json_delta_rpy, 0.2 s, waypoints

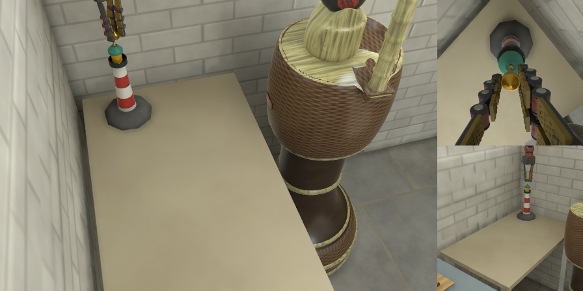R 651 -124 332, 0 1 -100, -59 -80 -1, 23. Camera 575 983 1086, -13 -64 -76, -98 20 1

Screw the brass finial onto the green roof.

{"arm": {"position": {"x": 0.9, "y": -3.8, "z": 0.2}, "rotation": {"roll": -0.3, "pitch": -0.1, "yaw": 0.0}, "grip": 0.00}}
